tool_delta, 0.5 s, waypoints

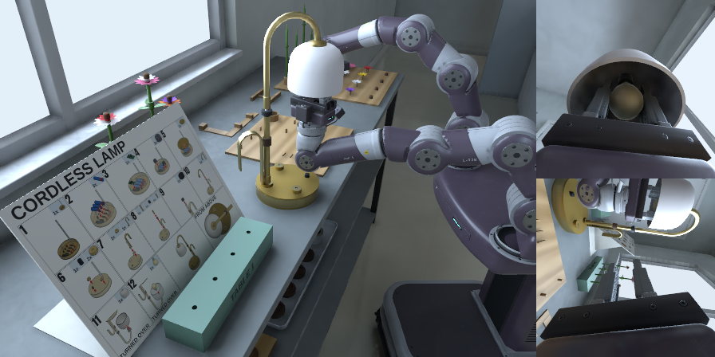R 90 404 1142, -42 6 -91, 26 -95 -18, 27. L 102 304 908, -1 -100 0, -76 1 65, 45. Base. Camera 1421, 0 55 84, 100 0 0

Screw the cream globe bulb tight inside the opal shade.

R500500500 L501498501500500621496 B500500500
